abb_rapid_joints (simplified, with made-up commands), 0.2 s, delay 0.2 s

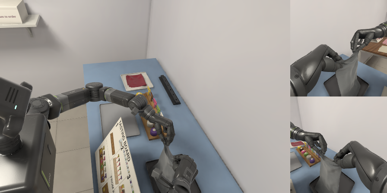R joints 64 44 -47 98 87 -43 20, 556 -84 1093, 7 69 -72, 83 36 43, 0, tips 15 41 125, 24 50 126, 7 49 127, -10 43 56, -22 42 51. L joints 71 40 -62 99 76 -35 35, 556 16 1078, 8 -68 -73, -83 36 -43, 0, tips 14 -38 126, 25 -51 126, 6 -50 127, -10 -43 56, -22 -42 51. Torso joints 293. Base. Camera 279 -419 1770, 25 71 -66, 96 -27 7
T_ROB_R: MoveAbsJ [63.6,44.1,-47.1,98.5,87.2,-43.4,19.8], v10, fine, tool0;
T_ROB_R: g_MoveTo 0.0;
T_ROB_R: Set_thumb [14.9,41.4,124.5];
T_ROB_R: Set_index [23.5,49.6,125.5];
T_ROB_R: Set_middle [6.8,49.1,126.7];
T_ROB_R: Set_ring [-9.8,43.0,55.9];
T_ROB_R: Set_little [-21.7,41.7,51.3];
T_ROB_L: MoveAbsJ [71.2,39.6,-61.6,99.1,75.9,-35.3,34.6], v10, fine, tool0;
T_ROB_L: g_MoveTo 0.0;
T_ROB_L: Set_thumb [14.3,-37.5,125.9];
T_ROB_L: Set_index [24.7,-51.2,126.0];
T_ROB_L: Set_middle [6.4,-50.4,126.7];
T_ROB_L: Set_ring [-9.9,-42.8,55.8];
T_ROB_L: Set_little [-21.8,-41.8,50.6];
Set_torso [293.0];
Set_base [0.0,0.0,0.0];

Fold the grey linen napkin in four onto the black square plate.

T_ROB_R: MoveAbsJ [63.2,43.2,-46.9,96.5,88.6,-43.2,16.6], v50, fine, tool0;
T_ROB_R: Set_thumb [19.9,77.3,104.7];
T_ROB_R: Set_index [18.2,31.3,116.7];
T_ROB_R: Set_middle [3.4,29.6,114.1];
T_ROB_R: Set_ring [-9.9,43.3,55.7];
T_ROB_R: Set_little [-21.0,41.2,51.5];
T_ROB_L: MoveAbsJ [71.2,38.6,-61.6,96.7,78.3,-34.7,30.9], v50, fine, tool0;
T_ROB_L: Set_thumb [19.7,-78.7,105.0];
T_ROB_L: Set_index [18.2,-32.0,117.0];
T_ROB_L: Set_middle [3.7,-30.6,114.9];
T_ROB_L: Set_ring [-10.1,-43.0,55.7];
T_ROB_L: Set_little [-21.4,-41.5,50.7];
Set_base [0.0,-0.1,0.0];
